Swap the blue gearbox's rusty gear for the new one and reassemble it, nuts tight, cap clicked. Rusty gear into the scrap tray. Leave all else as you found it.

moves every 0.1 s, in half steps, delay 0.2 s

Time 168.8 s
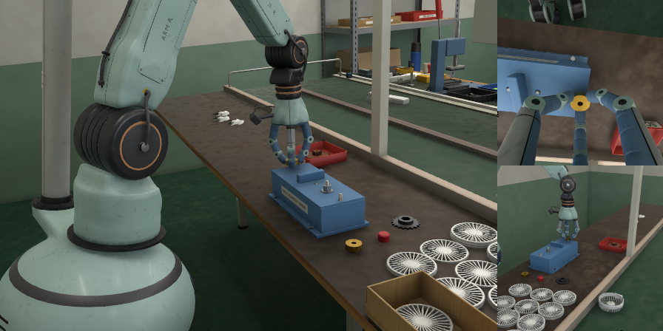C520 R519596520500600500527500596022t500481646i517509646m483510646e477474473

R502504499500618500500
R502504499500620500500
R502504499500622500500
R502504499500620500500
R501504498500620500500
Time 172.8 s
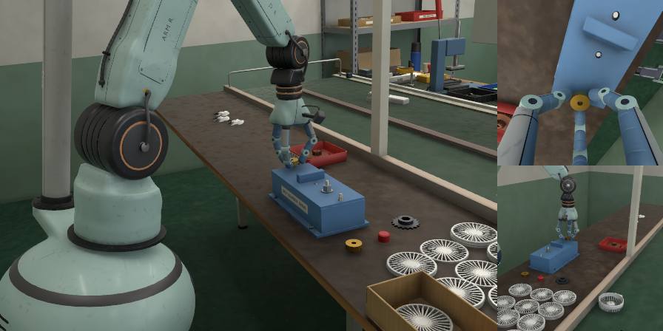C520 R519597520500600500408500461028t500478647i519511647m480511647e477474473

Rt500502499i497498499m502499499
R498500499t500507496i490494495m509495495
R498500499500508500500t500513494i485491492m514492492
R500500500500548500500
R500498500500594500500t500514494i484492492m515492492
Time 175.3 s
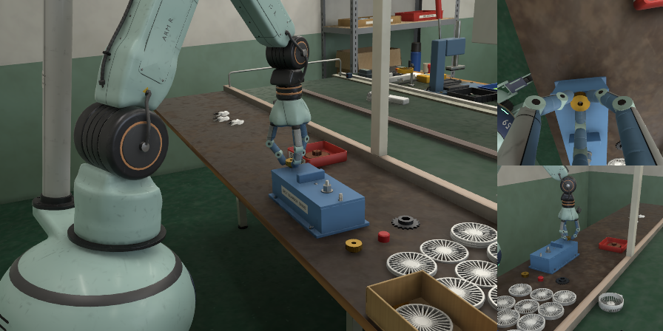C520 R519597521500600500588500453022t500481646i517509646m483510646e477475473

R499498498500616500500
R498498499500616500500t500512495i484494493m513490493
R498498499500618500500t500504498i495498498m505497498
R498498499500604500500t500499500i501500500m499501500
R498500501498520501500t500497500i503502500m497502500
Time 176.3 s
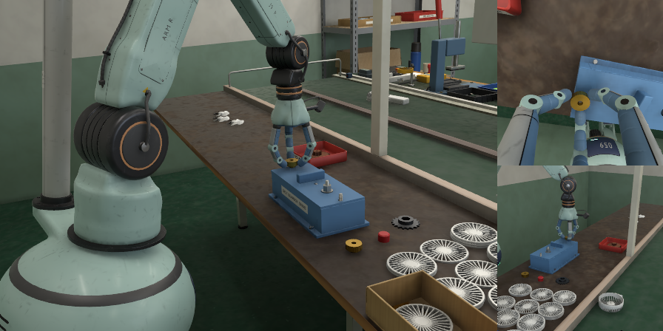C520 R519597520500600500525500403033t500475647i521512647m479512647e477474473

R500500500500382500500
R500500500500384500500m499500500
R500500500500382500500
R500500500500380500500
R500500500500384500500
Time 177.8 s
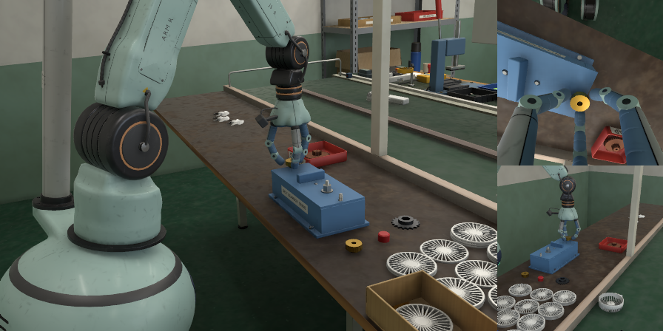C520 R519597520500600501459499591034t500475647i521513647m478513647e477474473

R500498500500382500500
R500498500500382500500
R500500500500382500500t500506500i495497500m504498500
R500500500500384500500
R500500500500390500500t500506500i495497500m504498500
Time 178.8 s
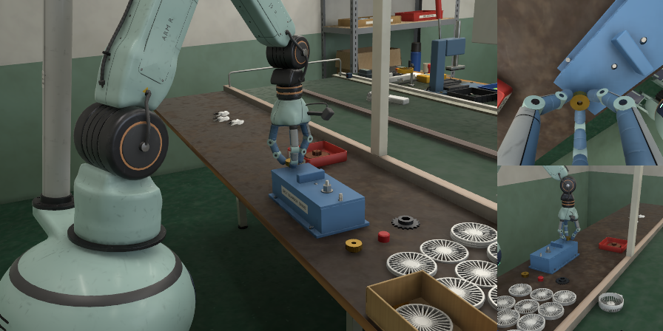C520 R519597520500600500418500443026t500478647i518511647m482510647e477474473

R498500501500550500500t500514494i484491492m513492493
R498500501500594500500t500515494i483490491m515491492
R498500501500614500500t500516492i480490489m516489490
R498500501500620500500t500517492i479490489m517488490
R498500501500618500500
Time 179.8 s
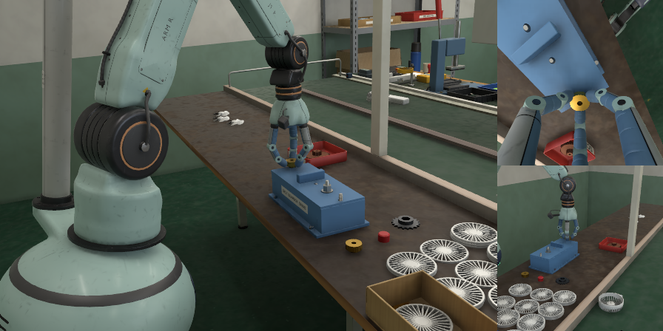C520 R519597520500600500453500588022t500481647i516509646m483510646e477474473

R500500500500618500500
R500500500500620500500
R500500500500618500500
R500500500502618499500
R500500500502618499500
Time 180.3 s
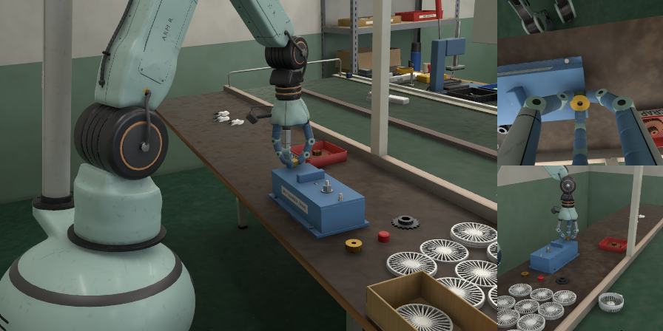C520 R519597520500600499558500582022t500481647i516510647m483510646e477475473

R499500498500618500500
R499500498500618500500
R499500498500618500500
R499500498500618500500
R499500498500620500500
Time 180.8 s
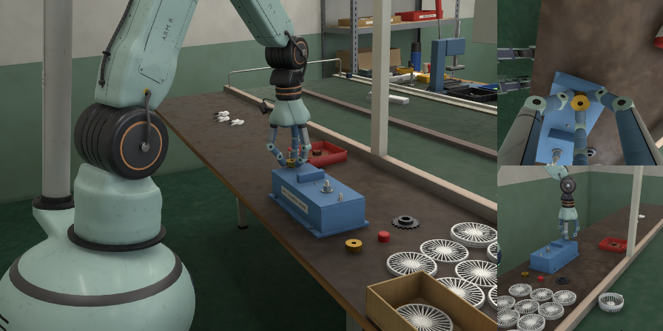C520 R519597521500600500600500496022t500481647i517510647m483510646e477474473

R499500498500620500500i479490489m517487489
R499500498500618500500
R498500499500618500500
R498500499500618500500t500512495i484493492m513490493
R498500499500620500500t500504499i494497498m505497498
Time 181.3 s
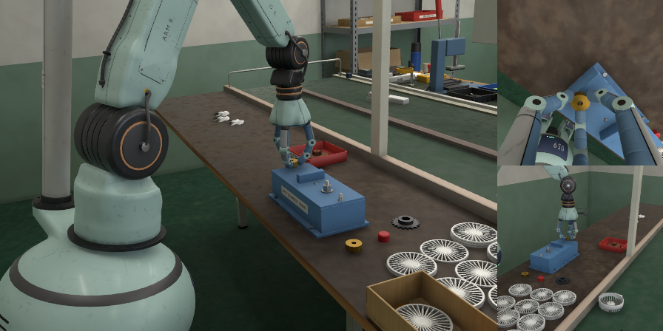C520 R519597521500600500531500405022t500481647i517510647m483510646e477475473

R498500499500604500500t500499500i501500500m499501500
R498500499500518500500t500497500i503502500m497502500
R498500501500432500500t500495500i504503500m495502500
R500500500500390500500t500495499i504503499m495502500
R500500500500382500500t500497499m497501500
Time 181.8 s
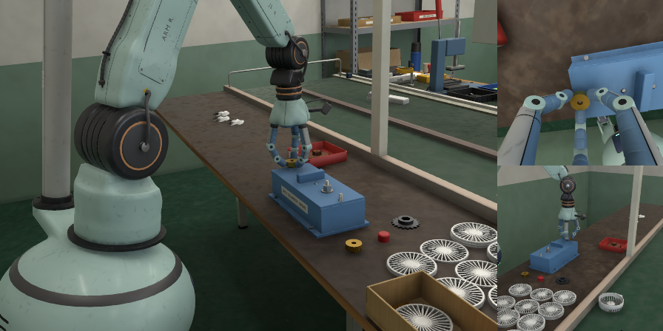C520 R519597520500600500482500402028t500478647i519511647m482511646e477474473

R500500500500384500500
R500500500500384500500i500501500
R500500500500382500500
R500500500500382500500i499500500
R500500500500382500500
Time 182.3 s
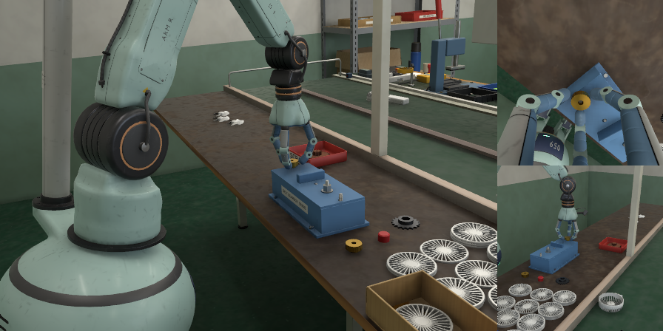C520 R519597520500600500579500439036t500474646i522513646m478513646e477474473

R500500500500382500500
R500500500500382500500
R500500500500384500500
R500500500500382500500
R502500499500382500500
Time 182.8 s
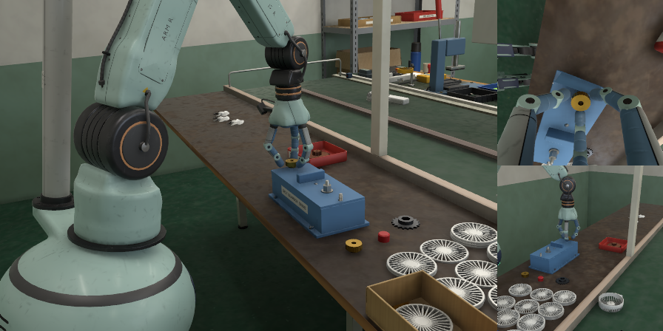C520 R519597520500600500585500553035t500474646i522513646m478513646e477474473

R502500499498382501500
R500500500498382501500
R498500501500382500500
R500500500500380500500
R500500500500380500500
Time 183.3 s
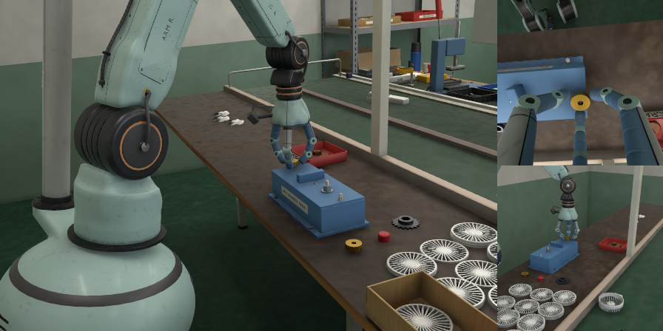C520 R519597520500600500502500600035t500474646i522513646m478513646e477474473

R500502500500382500500
R500500500500382500500
R500500500500384500500
R500500500500384500500
R500500500500382500500t500504500i496497500m504498500
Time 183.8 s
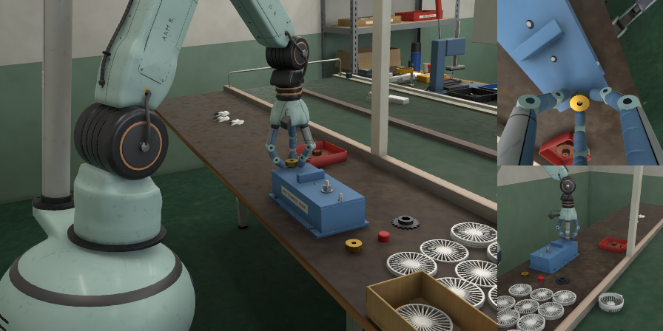C520 R519597520500600500411500546035t500474646i522513646m478513646e477475473

R500500500500382500500
R500500500500388500500t500504500m504498500
R500500500500430500500t500504500i496498500m504497500
Rt500499500i496497500m504497500
Rt500501500i499500500m501500500
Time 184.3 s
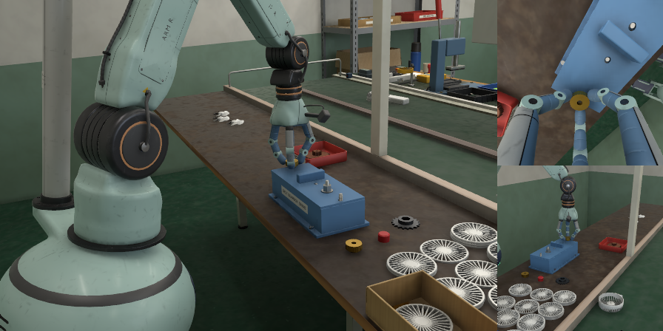C520 R519597520500600500415500447027t500478647i519511647m482511646e477475473

R500500500500500500500t500506497i493496496m507496496
Rt500513495i486492492m514493492
R500500500500508500500t500516493i481489489m519490489
R500500500502550499500
R500500500500594500500
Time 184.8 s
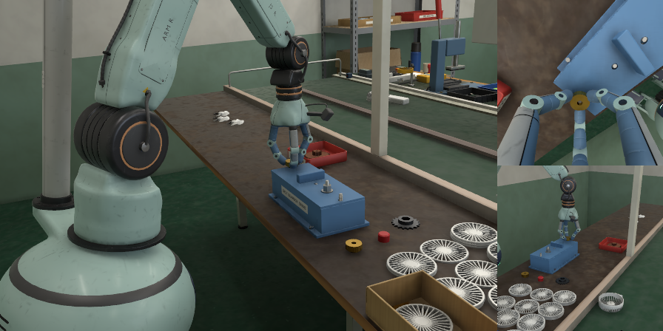C520 R519597520500600500414500449023t500480646i517509646m484510646e477475473

R500500500500614500500m517489490
R500500500500618500500
R500500500500618500500
R500500500500616500500
R500500500500618500500
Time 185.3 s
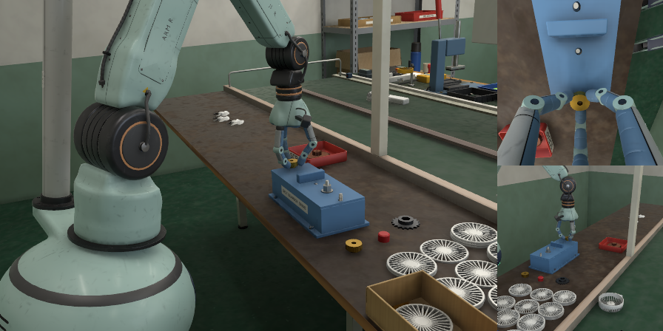C520 R519597520500600500409500540023t500480646i517508646m484511646e477475473

R500500500500618500500i481492490m516488490
R499500498500618500500
R499500498500620500500
R500500500500618500500
R500500500500618500500
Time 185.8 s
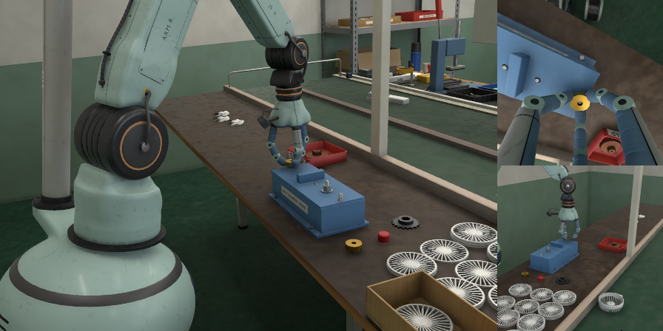C520 R519597520500600500507500600023t500480646i517509646m484510646e477475473

R500500500500618500500
R500500500500618500500
R499500498502618499500
R499500498502618499500
R499500498500618500500i480492490m516487490
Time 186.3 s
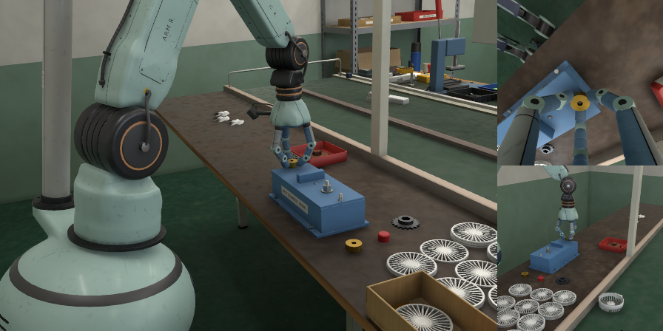C520 R519597520500600500592500539023t500480646i517509646m484510646e477475473

R500500500500618500500
R500500500500620500500
R498500499500620500500
R498500499500618500500
R499500498500618500500
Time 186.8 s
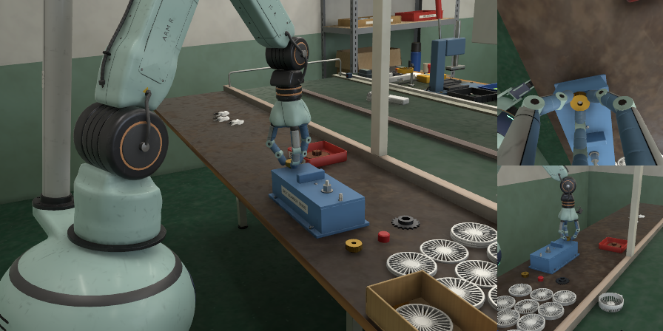C520 R519597520500600500582500443023t500480646i517510646m483510646e477475473

R499500498500618500500
R498500499500618500500t500510496i485494493m513491493
R498500499500618500500t500504499i495498498m505497498
R498500501500602500500t500499500i501501500m499501500
R498500501500518500500t500497500i503502500m497502500
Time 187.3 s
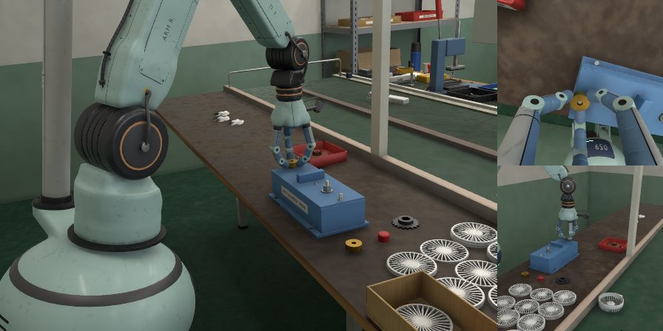C520 R519597520500600500477500403024t500479647i517509646m483510646e477475473

R500500500500432500500t500497500m497501500
R500500500500390500500
R500500500500382500500i502501500m498501500
R500500500500382500500i502501500
R500500500500382500500
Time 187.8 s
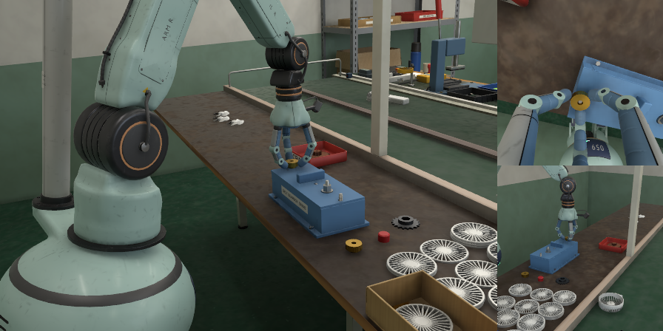C520 R519597520500600500535500406031t500476647i520512646m480512646e477475473

R500500500500382500500t500499500m499501500
R500500500500382500500
R500500500500382500500m499500500
R500500500500382500500
R500500500500382500500
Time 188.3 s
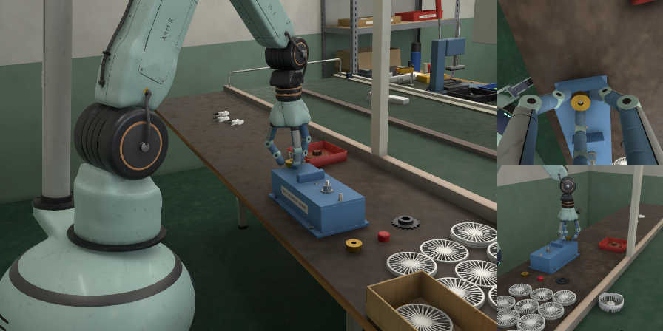C520 R519597520500600500600500500033t500475647i522512646m479513646e477475473

R500500500500382500500
R500500500500382500500
R500500500500382500500
R500500500498382501500
R500500500498384501500
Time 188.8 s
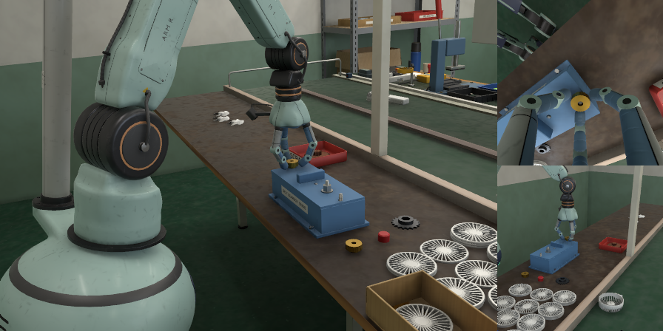C520 R519597520500600500544500590034t500475647i522512646m478512646e477475473

R500500500500382500500
R500500500500382500500
R500500500500382500500
R500500500500382500500
R500500500500382500500
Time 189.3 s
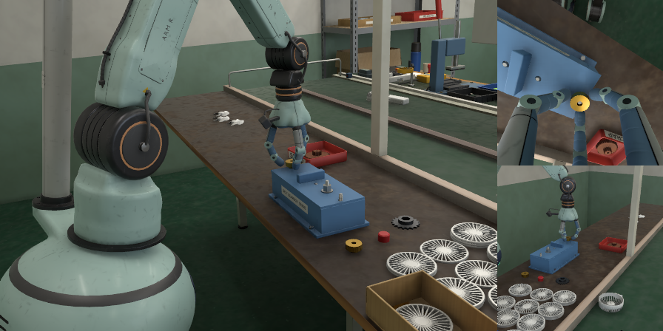C520 R519597520500600500439500579034t500475647i522512646m478512646e477475473

R500500500500384500500
R500500500500382500500
R500500500500382500500t500505500i496498500m504498500
R500500500500382500500
R500500500500390500500t500505500
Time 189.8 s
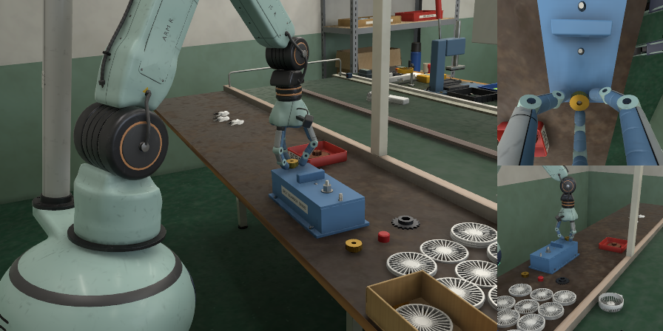C520 R519597520500600500402500482030t500477647i520512646m480512646e477475473

R500500500500432500500t500501500i496498500m504498500
R500500500500476500500t500500499i496497500
Rt500503499i499499500m501500500
Rt500509497i493496496m507497497
R500500500500508500500t500515494i485491491m515492492
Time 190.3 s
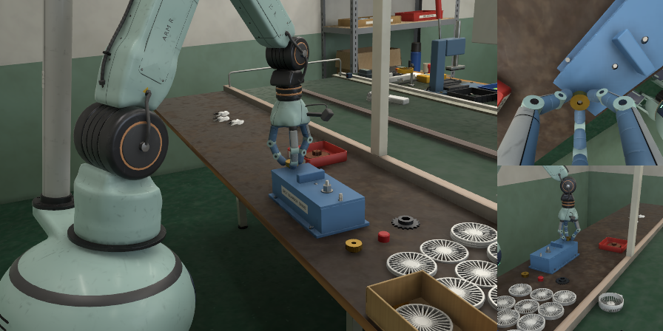C520 R519597520500600500418500443026t500478647i518510647m482510647e477475473

R500500500500546500500t500521490i477486485m523487486
R500500500500586500500t500522488i475485483m525486483
R499500498500606500500m524486484
R499498498500610500500
R498498499500612500500t500521489
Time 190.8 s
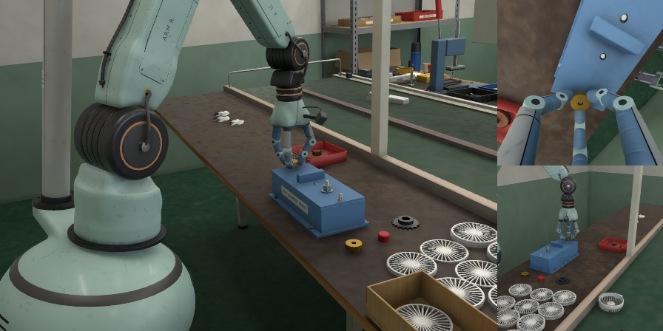C520 R519598520500600500400500493022t500481646i517510646m484509646e477475473

R498498499500610500500
R498498499500610500500
R498498499500610500500
R498498499500612500500
R498498501500610500500
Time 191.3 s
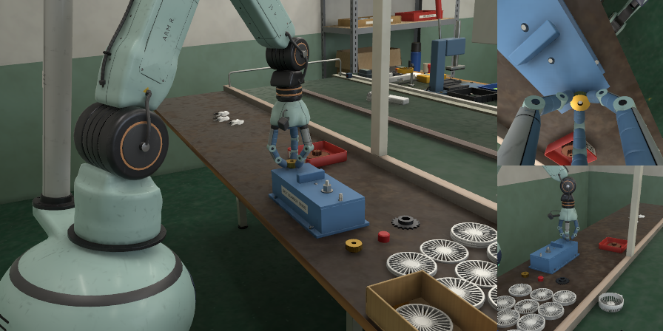C520 R519598520500600500453500588022t500481646i516510646m483508646e477475473

R498498501500610500500m525488484
R498498501500608500500
R498498501500592500500
R498498501500574500500
R498498501500568500500
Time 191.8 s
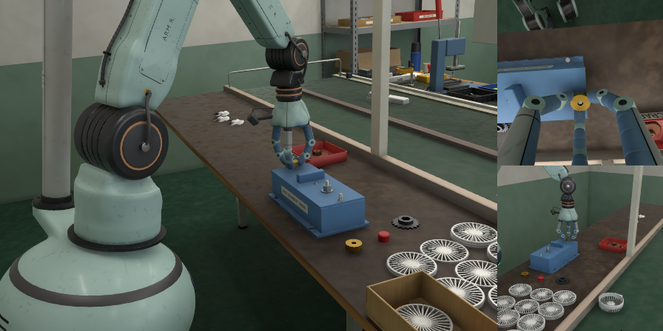C520 R519598520500600500544500590022t500481646i516510646m483509646e477475473

R498498501500566500500
R498498501502566499500
R498498501502568499500t500520490i476483483m525488484
R500498500500568500500
R500498500500566500500
